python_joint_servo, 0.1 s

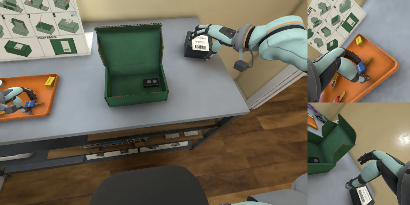R joints 40 85 -24 125 77 -38 35, 515 -220 1010, 37 27 -89, 72 52 46, 70, tips 12 -2 105, 18 81 106, 3 80 106. L joints 71 99 -90 115 58 -34 72, 478 413 836, 0 0 -100, -100 -1 0, 46, tips 12 -10 105, 17 -69 105, 3 -69 105. Torso joints 200. Base. Head -8 50. Camera 159 -11 1304, 50 -9 -86, -14 -99 2
right.servo_j([0.699, 1.484, -0.425, 2.188, 1.344, -0.658, 0.607])
right.gripper.move(0.070)
right.move_thumb(0.012, -0.002, 0.105)
right.move_index(0.018, 0.081, 0.106)
right.move_middle(0.003, 0.080, 0.106)
left.servo_j([1.233, 1.732, -1.563, 2.002, 1.005, -0.601, 1.253])
left.gripper.move(0.046)
left.move_thumb(0.012, -0.010, 0.105)
left.move_index(0.017, -0.069, 0.105)
left.move_middle(0.003, -0.069, 0.105)
torso.move(0.200)
base.move(0.000, 0.000, 0.000)
head.move(-0.139, 0.865)

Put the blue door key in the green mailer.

right.servo_j([0.701, 1.483, -0.426, 2.187, 1.345, -0.660, 0.607])
right.move_thumb(0.012, -0.001, 0.105)
left.servo_j([1.231, 1.730, -1.563, 2.000, 1.002, -0.600, 1.255])
left.gripper.move(0.040)
left.move_thumb(0.013, -0.014, 0.105)
left.move_index(0.017, -0.065, 0.105)
left.move_middle(0.003, -0.065, 0.105)
